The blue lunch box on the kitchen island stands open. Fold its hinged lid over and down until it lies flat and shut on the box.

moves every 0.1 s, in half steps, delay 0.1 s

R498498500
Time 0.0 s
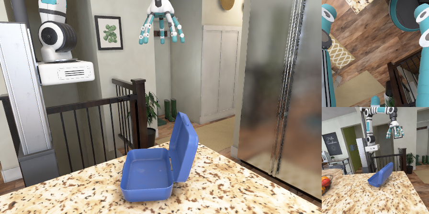C517 R501494460500600500446500584158t500410647i585472647m553573647r447573647l415472647e405399471

R500504492500508500500t500504500i496501500m498497500r502497500l504501500
R505510479500520500500t500507500i493502500m496494500r504494500l507502500
R510518463500536500500t500510500i491503500m494492500r506492500l509503500
R515524452500550500500t500510500i491503500m494492500r506492500l509503500
R517528442500560500500t500508500i490503500m494492500r506492500l510503500
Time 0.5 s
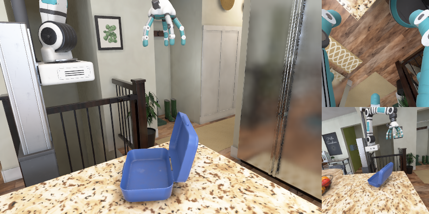C517 R502496456500600500459500591149t500418647i578474647m548567647r452567647l422474647e407399470

R516532436500564500500t500506500i497501500m498497500r502497500l503501500
R517534434500566500500t500505500i497501500m498497500r502497500l503501500
R518532434498568500500t500499500m499499500r501499500
R518532434498568500500t500501501i488504501m493490501r507490501l512504501
R517534434498568498500t500498500i500500499m500500499r500500499l500500499
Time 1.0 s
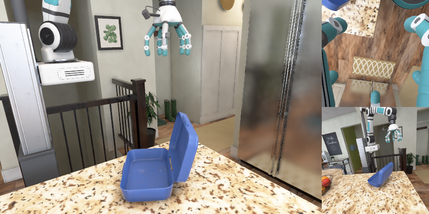C517 R507505439499600500519500598130t500427647i570477647m543560647r457560647l430477647e417402465

R517534434500568498500t500502499i500500499m500500499r500500499l500500499
R517532434500568500500t500506500i494502500m496494500r504494500l506502500
R516532436498568500500t500515500i479507500m487483500r513483500l521507500
R518532436498568500500t500501500i501500500m500501500r500501500l499500500
R518532436500568500500t500495499m505507499r495507499
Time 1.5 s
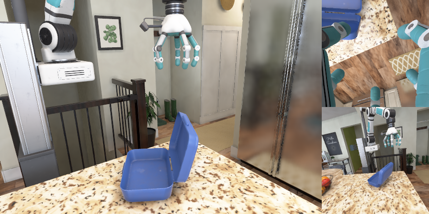C517 R513515420500600500578500562103t500437647i555482647m534547647r466547647l445482647e428407457

R517534434500568500500t500493499i512496499l488496499
R517534434498568500500
R516532436498568498500m502502500r498502500
R518532436498568498500
R516532436498568500500
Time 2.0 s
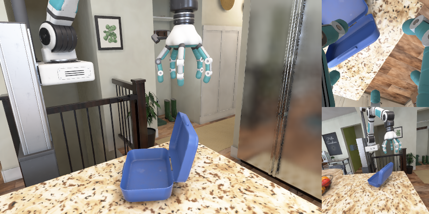C517 R518525402500600501600500503125t500430646i567478646m541557646r459557646l433478646e438415447

R515530440500564500500
R514528446500558500500
R510522455498548500500
R507516469498536498500
R504508482498522498500
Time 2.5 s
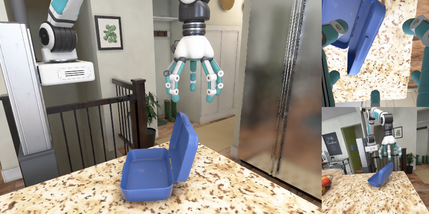C517 R522533387500600500587501452125t500430646i567478646m542557646r458557646l433478646e445425438

R499502494
R498498500
R498496502500500500500
hold
hold
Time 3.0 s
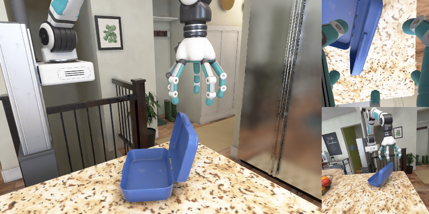C517 R523533385500600500584500446125t500430646i567478646m542557646r458557646l433478646e446426436

R501516494
R506540483
R504566482
R502582492
R496584501
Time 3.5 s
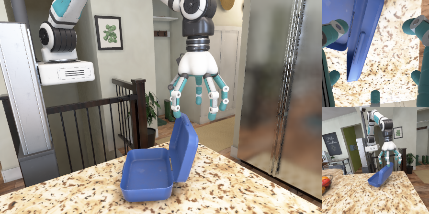C517 R524542382500600500584500446125t500430646i567478646m542557646r458557646l433478646e449431433

R491576502
R475548501499502496500
R453510498500502490500
R437484498501500486500
R431480497500500484500
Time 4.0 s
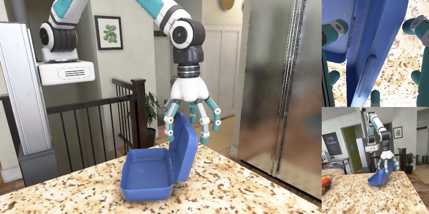C517 R519558382503600500583498445125t500430646i567478646m542557646r458557646l433478646e450434431

R433486498500500482500
R435490498502500480500
R439500499503500476500
R443512498502500472500
R447518499502500472500
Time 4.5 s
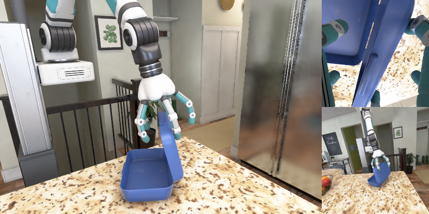C517 R501555381524597501581480445125t500430646i567478646m542557646r458557646l433478646e436422431

R453522498502500474500
R461522500501500476500
R463524500501498476500
R467528501501498476500
R467532501500500473500
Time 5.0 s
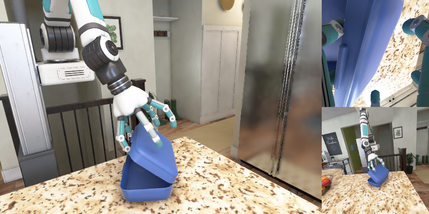C517 R490562381547588503574462445126t500429646i567478646m542557646r458557646l433478646e428421425

R469534499500500480500
R472534498
R473528500498500498500
R475520503
R475512503
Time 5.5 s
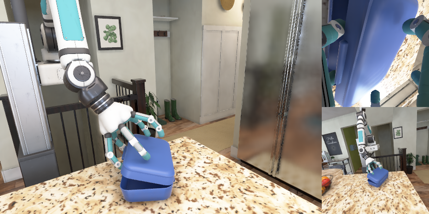C517 R483570380557582503569454444126t500429646i567478646m542557646r458557646l433478646e425426417

R475508501
R469506499499500504500
R461504500500500510500
R467506501500500516500
R479514502499500516500
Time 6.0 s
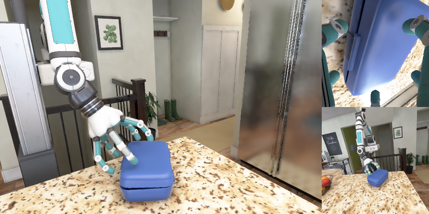C517 R474573380553585503571457445126t500429646i567478646m542557646r458557646l433478646e422427415

R493518503499500512500
R498520502
R500518502
R499522504
R502520502
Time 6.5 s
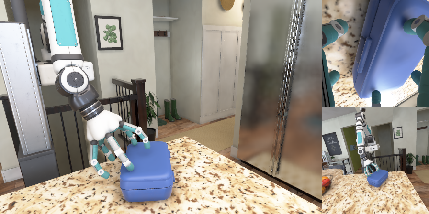C517 R472577379547588502574462445126t500429646i569479646m542557646r459559646l433478646e424428414

Ri497498501r499496501
Ri496497502
Ri495497502r498494501
Ri494496502
R505496505t500496500i497495502m502503500r495496502l497499500
R505468505t500493500i501493502m504506500r491499502l493498500
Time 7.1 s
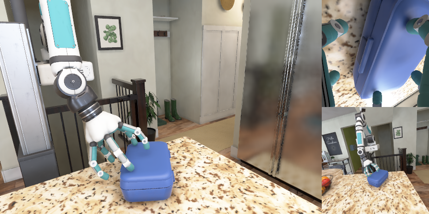C517 R472577379548587503574461445126t500430646i571480646m542557646r461561646l433478646e423429413

R503434503t500490500i507493501m506508500r489504501l490497500
R499408504t500490500i511497499m506509500r494509499l489497500
R497396505t500489500i512499499m506509500r496511499l490497500
R499394504t500494501i510500499m505507500r497509499l492497500
R500408502r498506500
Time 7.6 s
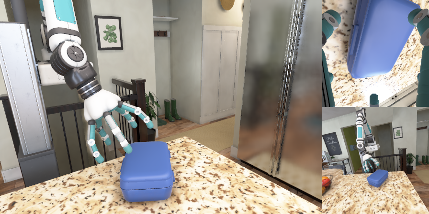C517 R472559380547588502574462445153t500415646i580472647m550569647r449567647l419474646e418417425

R502426500t500497500
R500452500500500500500
R500478500
hold
hold
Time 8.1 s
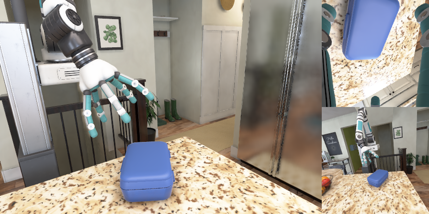C517 R472543380546589502574462445158t500410647i586472646m553573647r447573647l415472646e412408435

hold
hold
hold
R501498504
hold
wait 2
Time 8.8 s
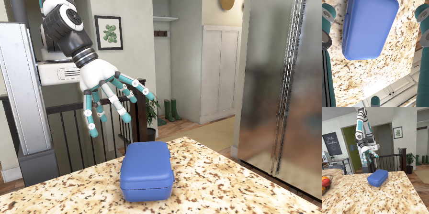C517 R472543380547588502574462445158t500410647i586472646m553573647r447573647l415472646e412408435

hold
hold
hold
hold
hold
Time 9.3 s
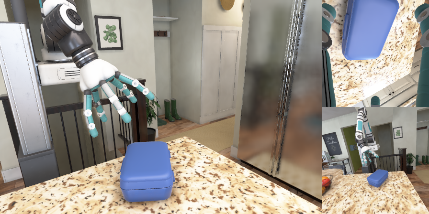C517 R472543380547588502574462445158t500410647i586472646m553573647r447573647l415472646e412408435

hold
hold
hold
hold
hold
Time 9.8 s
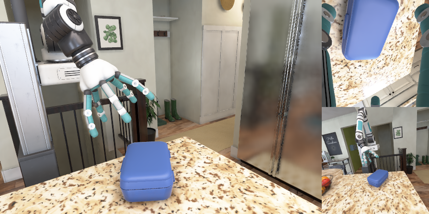C517 R472543380547588502574462445158t500410647i586472646m553573647r447573647l415472646e412408435

done
